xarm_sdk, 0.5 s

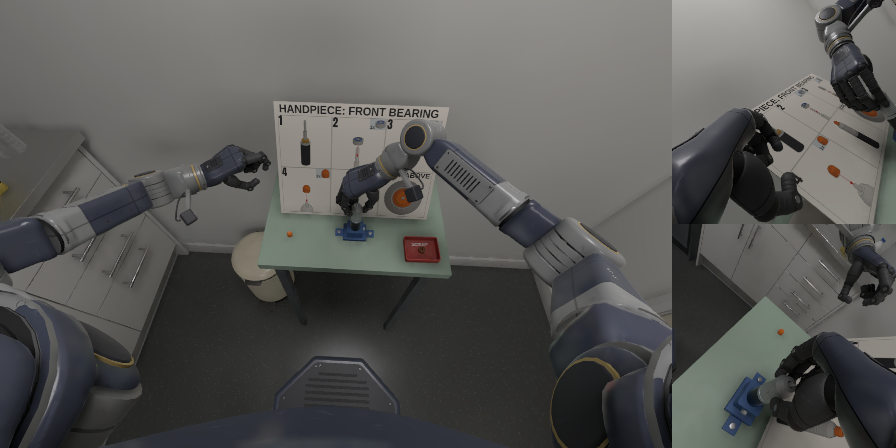R 499 -30 116, 0 -1 -100, -9 100 -1, 20, tips 13 30 124, 21 65 126, 4 64 125, -12 59 122, -28 61 109. L 560 202 162, 37 -60 -70, -37 60 -71, 16, tips 17 -25 107, 17 -69 108, 6 -44 74, -10 -40 66, -21 -39 60. Base. Head 3 58. Camera 103 4 693, 52 2 -85, 5 -100 0
right.set_servo_cartesian([498.9, -30.3, 116.0, -179.5, -0.1, -174.8])
right.set_gripper_position(178)
right.move_thumb(13.0, 29.5, 123.8)
right.move_index(20.9, 65.2, 125.7)
right.move_middle(3.7, 64.0, 125.0)
right.move_ring(-12.4, 59.5, 121.9)
right.move_little(-28.0, 61.3, 109.5)
left.set_servo_cartesian([559.6, 202.2, 162.4, -134.7, 0.1, -148.3])
left.set_gripper_position(142)
left.move_thumb(17.5, -25.0, 106.6)
left.move_index(17.1, -68.7, 107.8)
left.move_middle(6.4, -43.6, 74.0)
left.move_ring(-9.9, -39.8, 66.4)
left.move_little(-21.0, -39.4, 59.9)
base.move(0.0, 0.0, 0.0)
head.move(2.7, 58.4)

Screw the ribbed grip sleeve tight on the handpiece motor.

right.set_servo_cartesian([498.8, -30.2, 115.0, -179.5, 0.1, -229.1])
right.set_gripper_position(35)
right.move_thumb(18.2, 44.7, 119.7)
right.move_index(20.7, 53.0, 121.7)
right.move_middle(3.7, 61.3, 124.0)
right.move_ring(-12.4, 60.1, 122.0)
right.move_little(-28.0, 61.9, 109.5)
left.set_servo_cartesian([559.8, 202.4, 162.0, -134.7, 0.1, -148.3])
left.set_gripper_position(143)
left.move_thumb(18.0, -25.3, 106.6)
left.move_index(17.0, -68.8, 107.8)
left.move_middle(6.4, -43.6, 74.2)
left.move_little(-21.7, -39.5, 59.4)
